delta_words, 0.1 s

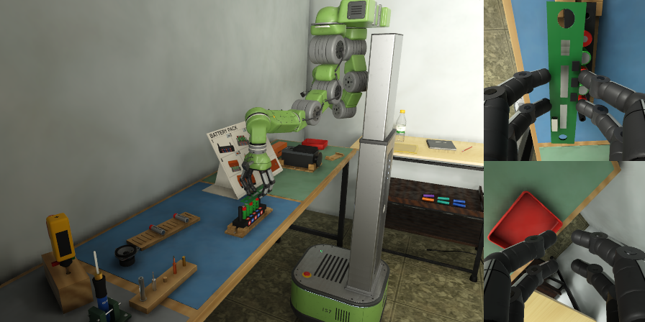R 412 382 2162, -12 94 32, -32 -34 88, 14, tips 18 -15 147, 18 15 146, -18 15 147, -18 -15 146. L 46 481 1144, -1 100 2, -84 -2 54, 26, tips 18 21 146, 18 -21 146, -18 -21 146, -18 21 146. Base. Camera 599, 0 30 95, 100 2 0

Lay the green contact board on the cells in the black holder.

R down 1 open 1t500500500i500500500m500500500r500500500 L right 8 down 11 near 8 tipnear 1 ccw 3 tipright 1 close 14t500486495i500520492m500520492r500481492 B500500500
